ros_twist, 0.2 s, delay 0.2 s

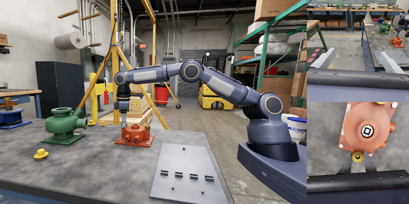R 612 -472 912, 0 0 -100, 8 100 0, 27. L 274 298 1201, 84 -48 -24, -51 -86 -7, 110. Base. Camera 682 234 1145, -30 -94 -17, -95 30 2

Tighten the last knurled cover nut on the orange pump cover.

right_twist: {linear: {x: 0.000, y: 0.000, z: 0.000}, angular: {x: 0.00, y: 0.00, z: 0.00}}
right_gripper: {position: 0.046}
left_twist: {linear: {x: -0.002, y: 0.000, z: 0.000}, angular: {x: 0.00, y: 0.00, z: 0.00}}
left_gripper: {position: 0.110}
cmd_vel: {linear: {x: 0.000, y: 0.000}, angular: {z: 0.00}}
